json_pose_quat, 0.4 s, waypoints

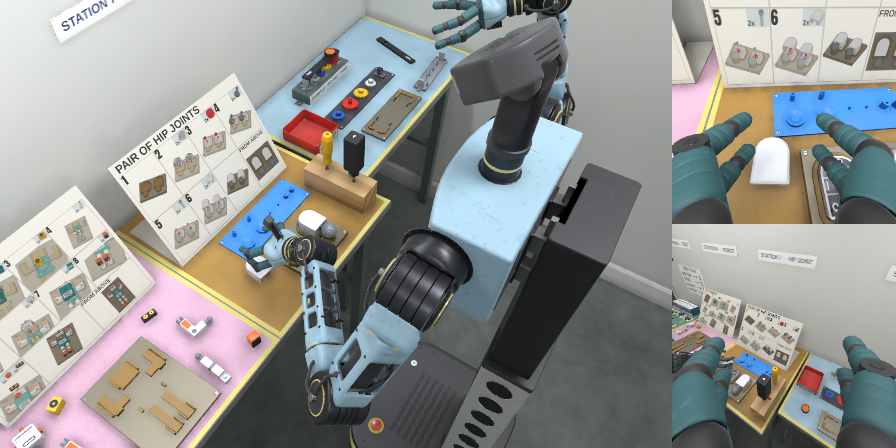R 327 -328 520, 84 46 -29, 49 -87 7, 112, tips 19 -66 131, 19 66 131, -19 66 131, -19 -66 131. L 510 110 86, 82 -8 -57, -9 -100 1, 62, tips 19 39 131, 19 -39 131, -19 -39 131, -19 38 131. Base. Camera -69 662 1155, 34 -52 -79, -84 -55 0
{"right": {"position": [0.327, -0.328, 0.520], "rotation": [0.124, -0.771, -0.227, -0.582], "gripper": 0.112, "thumb": [0.019, -0.066, 0.131], "index": [0.019, 0.066, 0.131], "middle": [-0.019, 0.066, 0.131], "ring": [-0.019, -0.066, 0.131]}, "left": {"position": [0.510, 0.110, 0.086], "rotation": [0.025, 0.885, -0.040, 0.462], "gripper": 0.062, "thumb": [0.019, 0.039, 0.131], "index": [0.019, -0.039, 0.131], "middle": [-0.019, -0.039, 0.131], "ring": [-0.019, 0.038, 0.131]}, "base": [0.000, 0.000, 0.000]}

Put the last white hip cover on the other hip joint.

{"right": {"rotation": [0.124, -0.771, -0.226, -0.582]}, "left": {"position": [0.513, 0.126, 0.070], "rotation": [0.027, 0.886, -0.045, 0.461], "index": [0.019, -0.039, 0.132], "middle": [-0.019, -0.038, 0.131]}}
